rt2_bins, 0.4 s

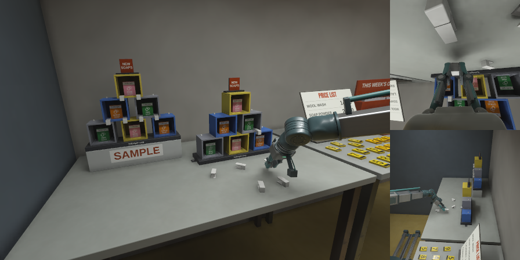R 648 412 46, 60 -13 -79, 21 98 0, 17. Base. Camera 75 904 400, 92 -27 -27, -30 -95 -4

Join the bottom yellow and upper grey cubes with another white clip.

0 191 129 169 128 127 159 231 128 128 128
